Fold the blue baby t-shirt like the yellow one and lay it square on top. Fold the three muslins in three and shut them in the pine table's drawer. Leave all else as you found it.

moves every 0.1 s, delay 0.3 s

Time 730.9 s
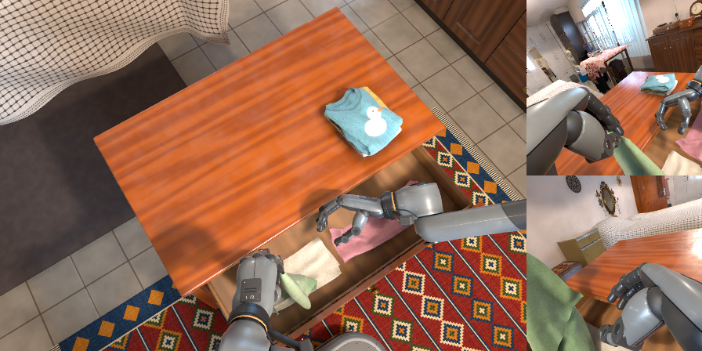C568 R538751311443556440426496567034t517522624i526571625m506572625r485572621e644667301 L506702280524594522509521403000t516453620i524446624m506444624r487450621e502721179

L499500500501501500500
R500500500 L499499501501502500500
R499498501499500501500 L499497501500503501500
R499497502 L499495501500503501500
R499497502499499501500 L498493502501504500500
R499496502498499501500 L498492502501505500500
R498495502498499501500 L498492502501505501500
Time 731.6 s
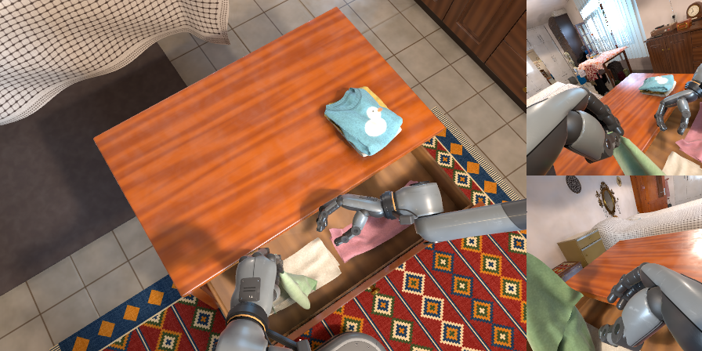C568 R538751311443555439426496567034t517522624i526571625m506572625r485572621e644667301 L505701281524594522506521402000t516453620i524446624m506444624r487450621e501721180

R499495502498498501500 L498492502501505501500
R499495502 L498492502501506500500
R498495503498499501500 L497492502501506500500
R499496502498499501500 L498492502501505500500
R499496502499499501500 L498493502501505501500
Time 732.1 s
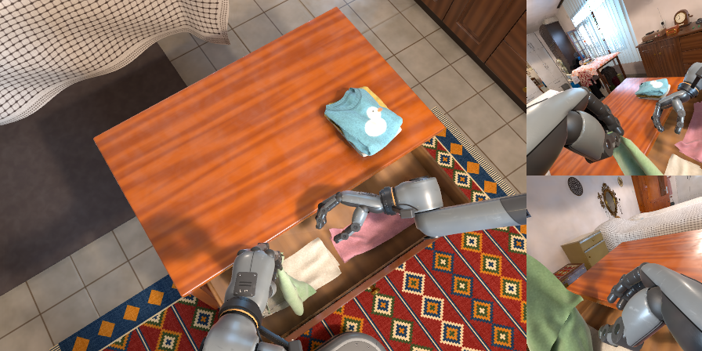C568 R538748312443552436424497565034t517521624i526571625m506572625r485572621e642665303 L504697282525594522497523403000t516453620i524446624m506443624r487450621e497720184

R499496502498499501500 L498493502501506501500
R499496502498499501500 L498494502501506500500
R499496502498499501500 L498495503501505500500
R499496502498499501500 L497495503501505501500
R498496501499498501500 L498495502501505501500
